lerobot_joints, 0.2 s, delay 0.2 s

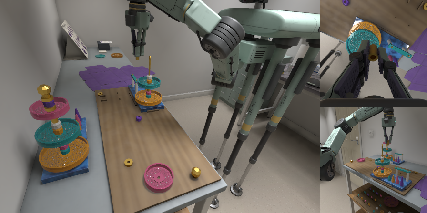R joints -43 123 66 89 55 110 92, 654 -93 275, 1 0 -100, 48 -88 1, 13. Torso joints 597. Base. Camera 836 596 450, -35 -77 -53, -93 37 7
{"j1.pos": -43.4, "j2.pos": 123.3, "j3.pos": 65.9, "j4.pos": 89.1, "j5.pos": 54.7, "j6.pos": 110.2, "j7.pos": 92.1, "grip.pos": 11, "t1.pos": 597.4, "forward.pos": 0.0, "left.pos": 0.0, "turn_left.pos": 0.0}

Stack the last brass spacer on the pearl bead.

{"j1.pos": -48.2, "j2.pos": 123.8, "j3.pos": 57.7, "j4.pos": 94.2, "j5.pos": 50.0, "j6.pos": 113.6, "j7.pos": 84.7, "grip.pos": 6, "t1.pos": 596.9, "forward.pos": -0.1, "left.pos": 0.1, "turn_left.pos": 0.0}
